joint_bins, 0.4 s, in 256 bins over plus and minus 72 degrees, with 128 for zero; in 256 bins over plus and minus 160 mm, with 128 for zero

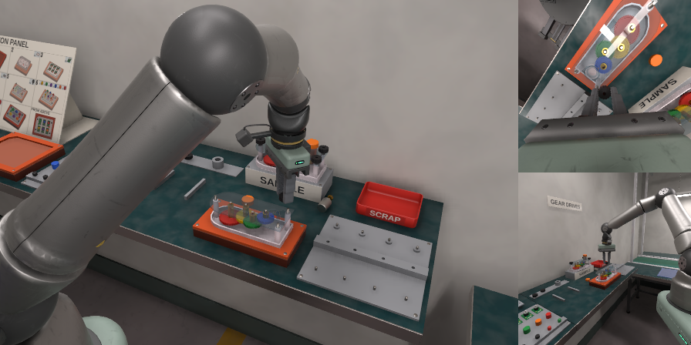R joints 96 41 59 102 -40 60 -124, 338 -416 107, 0 0 -100, 98 21 0, 22. Torso joints 517. Base. Camera -342 -247 601, 83 -14 -54, -16 -99 0

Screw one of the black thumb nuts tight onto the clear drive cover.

132 128 129 130 128 127 122 0 128 128 128 128
